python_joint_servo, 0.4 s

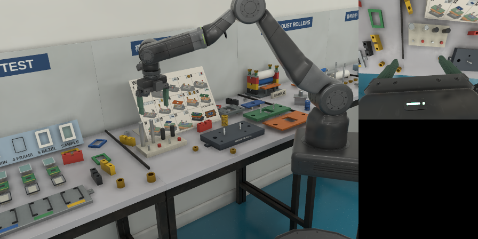R joints -21 49 54 -4 75 49, 689 156 214, 6 -5 -100, -45 -89 2, 110. Torso joints 464. Base. Camera 127 1200 600, 38 -86 -35, -92 -38 -7
arm.servo_j([-0.365, 0.859, 0.938, -0.067, 1.308, 0.849])
arm.gripper.move(0.110)
torso.move(0.464)
base.move(0.000, 0.000, 0.000)

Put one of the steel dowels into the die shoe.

arm.servo_j([-0.368, 1.038, 0.696, -0.093, 1.348, 1.009])
